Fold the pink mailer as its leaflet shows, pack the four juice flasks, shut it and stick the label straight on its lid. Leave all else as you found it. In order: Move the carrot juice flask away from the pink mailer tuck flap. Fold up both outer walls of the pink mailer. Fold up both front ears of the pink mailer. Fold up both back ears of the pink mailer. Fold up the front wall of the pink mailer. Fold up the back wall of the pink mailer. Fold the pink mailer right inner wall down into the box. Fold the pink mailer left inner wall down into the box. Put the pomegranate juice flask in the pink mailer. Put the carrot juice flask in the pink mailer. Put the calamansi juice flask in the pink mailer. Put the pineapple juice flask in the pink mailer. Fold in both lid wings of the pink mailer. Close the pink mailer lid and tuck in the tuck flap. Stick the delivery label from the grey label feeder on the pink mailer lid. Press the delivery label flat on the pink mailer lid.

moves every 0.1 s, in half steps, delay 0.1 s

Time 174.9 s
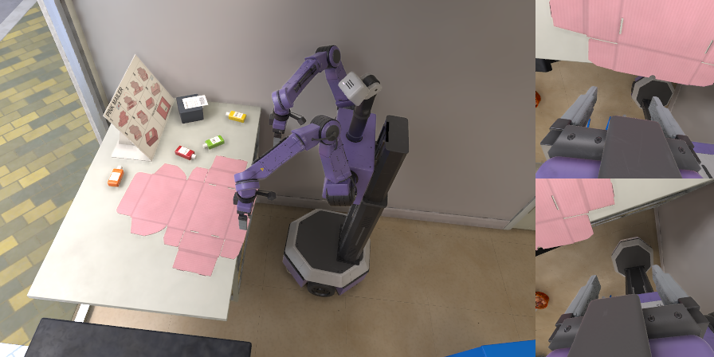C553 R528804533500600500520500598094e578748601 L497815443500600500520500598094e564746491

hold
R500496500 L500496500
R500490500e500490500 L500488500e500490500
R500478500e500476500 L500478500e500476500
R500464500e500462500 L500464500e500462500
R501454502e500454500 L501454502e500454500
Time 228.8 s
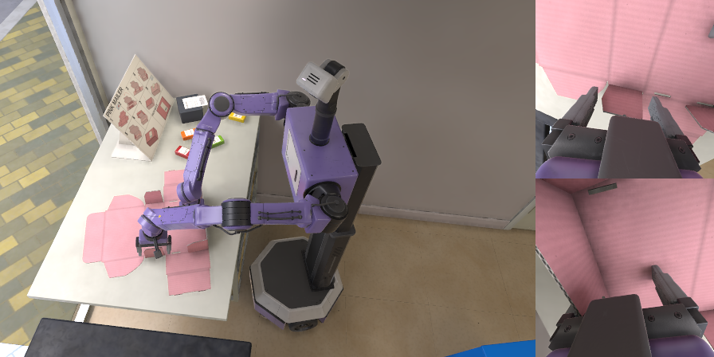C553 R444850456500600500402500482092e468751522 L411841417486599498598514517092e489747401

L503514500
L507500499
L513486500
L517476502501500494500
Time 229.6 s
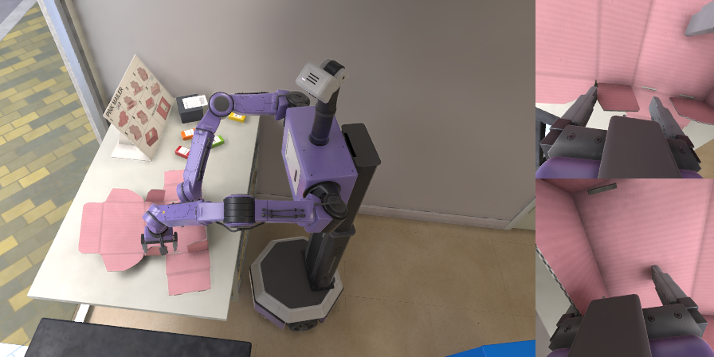C553 R444850456500600500402500482092e468751522 L418835419489599498598511517094e491739399

L550486508503500482500
L553494511503500482500
L555506509503500485500
L555518507503500487490
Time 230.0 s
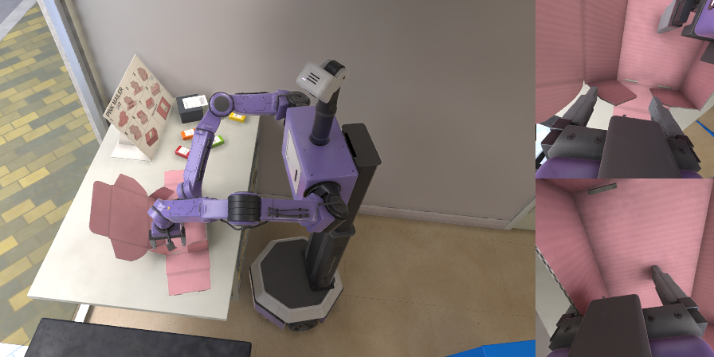C553 R444850456500600500402500482092e468751522 L429829421496600500598504518093e495730396

L549530506
L539536504502500490486
L524536501
L510532500501500492496
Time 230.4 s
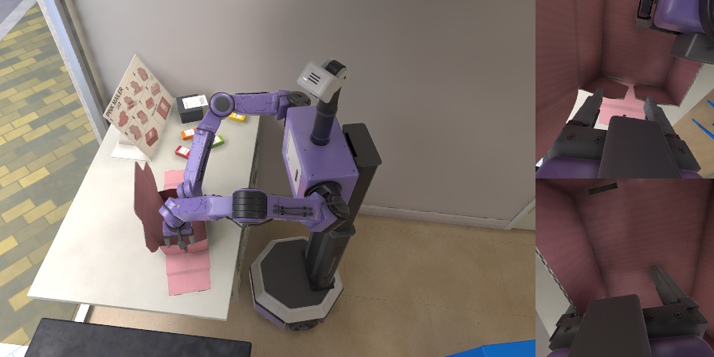C553 R444850456500600500402500482093e468751522 L437831422497600500598503518074e497726395

L501528502
L499526511501500494495
L497526521
L493524532
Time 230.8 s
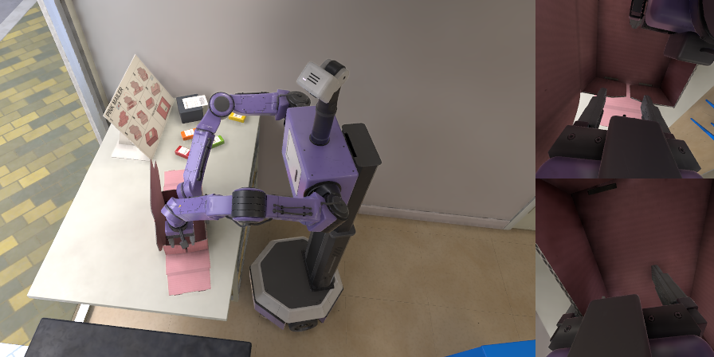C553 R444850456500600500402500482092e468751522 L438831423498600500598502518063e497726395

L491526530
L492528525
L493530516502500496500
L494532508502500496503
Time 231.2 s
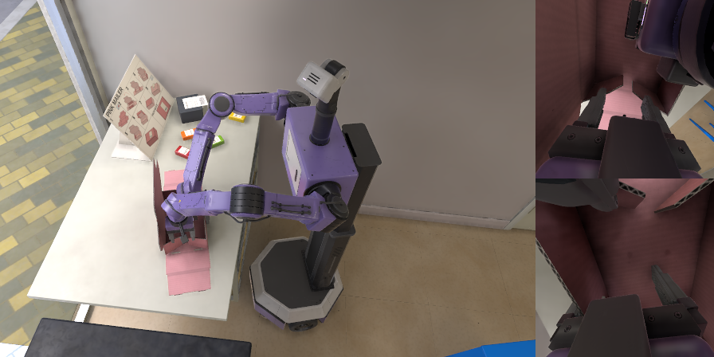C553 R444850456500600500402500482092e468751522 L437832428498600499598502518065e496726398

L495532507
L495534504
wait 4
R498526501
R501512502
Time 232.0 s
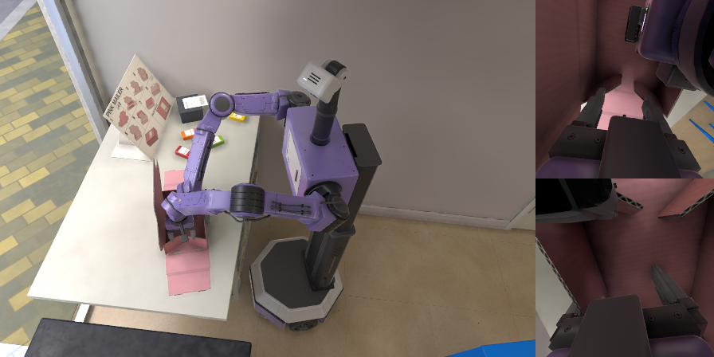C553 R444850456500600500402500482092e468751522 L437832428498600499598502518067e496727399

R503484500
R504450502e501474517
R501410502e503454526
R495390504501502494500 L496532501
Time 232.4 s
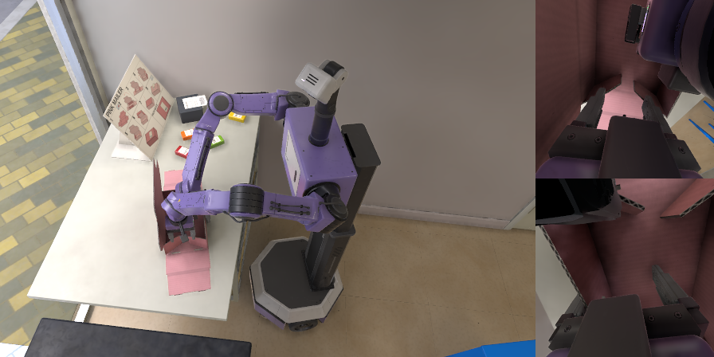C553 R445846456504600501402504482094e468749523 L437832428499600499598501518067e496726399

R484400518502512496500
R474424537502526499500
R461456566502542499500
R449480586502554499479e508472566
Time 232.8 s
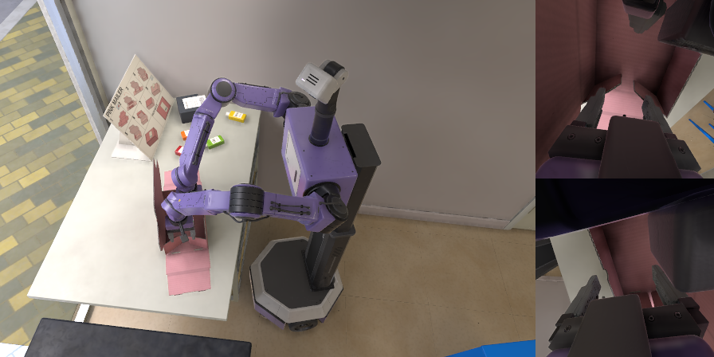C553 R445828459505600501401505489094e470738529 L437832428499600500598501518067e496726399

R442492600502562499500e508482569
R442498602503564500470e511482566
R445500603503564500500e515482563
R448502603503564500470e517482558
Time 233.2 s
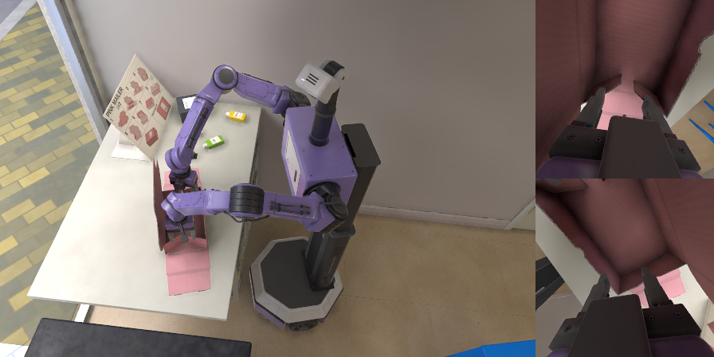C553 R437824476504600499403504525045e472734541 L437832428499600499598501518067e496726399

R455508605503566500500e517488558
R459512607501566502484
R461514607501564502500
R463516609503564500500
